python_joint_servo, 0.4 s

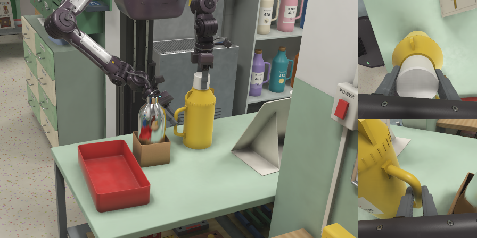R joints 53 47 -113 101 26 -28 67, 495 -80 112, 72 43 -54, 51 -86 0, 13. L joints 113 5 -130 91 -52 23 -110, 492 20 254, 0 0 -100, 97 -26 0, 58. Torso joints 859. Base. Camera 1995 -845 924, -80 42 -43, 44 90 5
right.servo_j([0.920, 0.818, -1.978, 1.765, 0.452, -0.490, 1.169])
right.gripper.move(0.013)
left.servo_j([1.980, 0.087, -2.268, 1.580, -0.903, 0.395, -1.918])
left.gripper.move(0.058)
torso.move(0.859)
base.move(0.000, 0.000, 0.000)

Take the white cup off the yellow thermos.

right.servo_j([0.921, 0.818, -1.978, 1.766, 0.450, -0.494, 1.169])
right.gripper.move(0.000)
left.servo_j([2.070, 0.115, -2.226, 1.613, -0.955, 0.469, -1.924])
left.gripper.move(0.045)
